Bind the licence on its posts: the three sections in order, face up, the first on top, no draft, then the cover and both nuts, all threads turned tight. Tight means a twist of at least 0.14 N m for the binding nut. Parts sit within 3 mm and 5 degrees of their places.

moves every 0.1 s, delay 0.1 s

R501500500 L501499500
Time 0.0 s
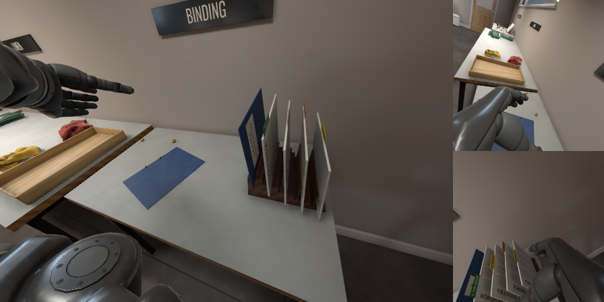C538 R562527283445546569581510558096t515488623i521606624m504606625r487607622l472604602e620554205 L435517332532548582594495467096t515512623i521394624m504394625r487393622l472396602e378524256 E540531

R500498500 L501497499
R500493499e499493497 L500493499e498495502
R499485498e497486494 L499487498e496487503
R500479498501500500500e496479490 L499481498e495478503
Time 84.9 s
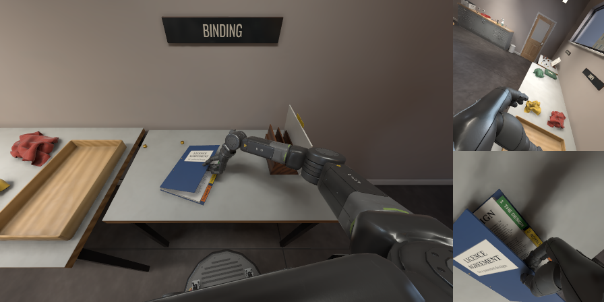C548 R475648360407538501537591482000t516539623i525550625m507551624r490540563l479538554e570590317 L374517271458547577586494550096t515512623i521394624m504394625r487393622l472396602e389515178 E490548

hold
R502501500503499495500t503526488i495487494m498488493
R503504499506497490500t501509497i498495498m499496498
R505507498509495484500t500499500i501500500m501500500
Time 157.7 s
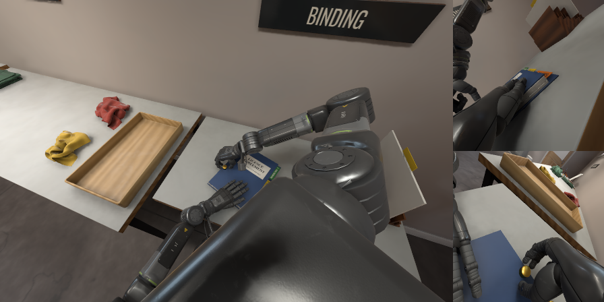C553 R499660348500600500403500526029t514525624i524570625m506569625r490541562l478540555e585567338 L506678311536589528428545447028t550395574i527357597m504347602r482355597l460377585e437628220 E459553

Rt501500501i499500500r500500502
Rr500500502
Rl500500501 Lm500516515
hold
Rl500501501
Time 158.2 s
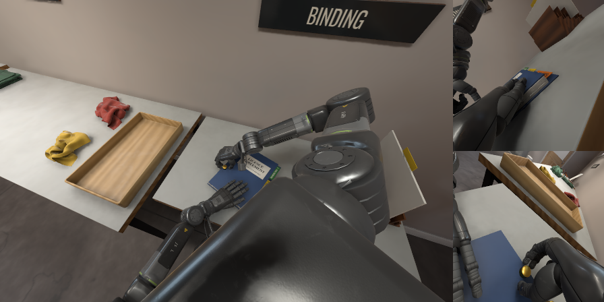C553 R499660348500600500403500526029t515525625i523569625m506569625r490541565l479538559e585567338 L506678311536589528428545447028t550395574i527357597m504346602r482355597l460377585e437628220 E459553

Lm500516514
R499498501t500498500i500501500m501501500l500501501
R499495501
R500489502 Lm500517515r501506506
R502482504500499500500m500501500
R506481509500496500500
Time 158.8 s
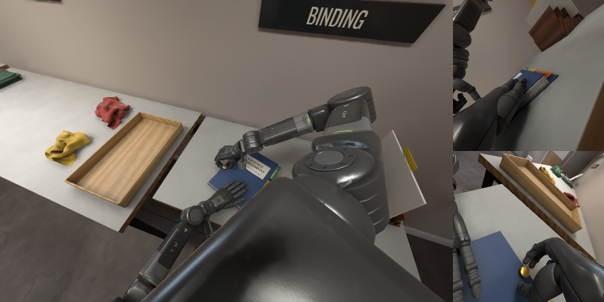C553 R499657348500600500403500526032t515523625i523570625m507570625r490541566l479539559e587564337 L506678311536589527428545447028t550395574i527357597m504347602r482355597l460377585e437628220 E459553

R512488516499492499500
R516496522499489499500 Li499512512m500517515
R518499526500488500500
R518501527500487500500
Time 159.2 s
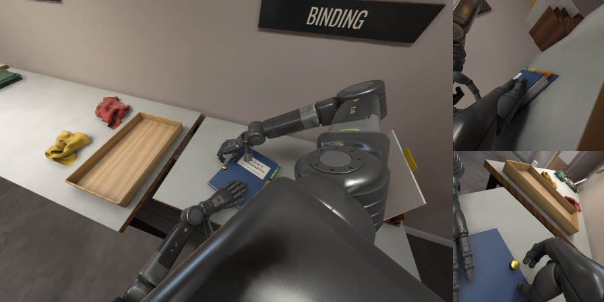C553 R505653356501600500401501513032t515523625i523570625m507571625r490541566l479539559e589560337 L506678311536589528428545447028t551395574i527356597m504347602r482355597l460377585e437628220 E459553

R517503524500488500500
R511508518500491501500 Li500512512r500506507
R506513510500495501500
R502515504
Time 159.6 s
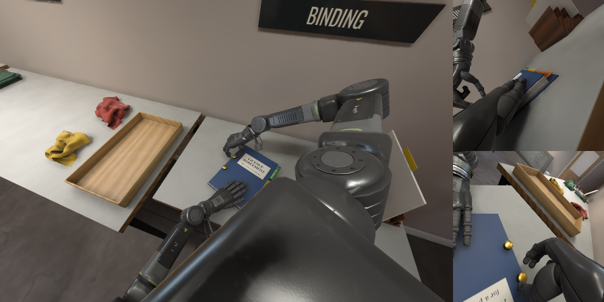C553 R510655363500600500400500502032t515523625i523570625m506571625r490541566l479539559e588561337 L506678311536589528428545447028t550395574i527356597m504347602r482355597l460377585e436628220 E459553

R500514502500499499500 Li500511511
Li500512511r500505506
hold
R499500500 Li500511510r500506506
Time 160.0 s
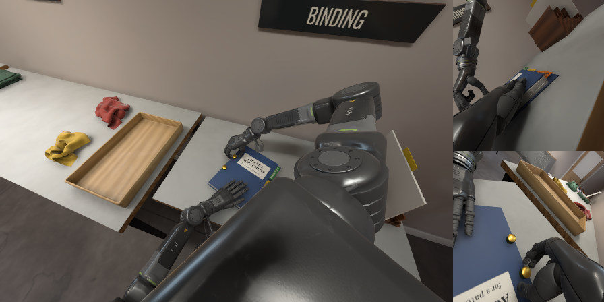C553 R511659363500600500400500500032t515523625i523570625m507571625r490541566l479539559e587563338 L506678311536589528428545447028t550395574i527357597m504347602r482355598l460377585e437628220 E459553

Lt501501502i500512511r501508508
hold
Lt500501502r500505505
hold
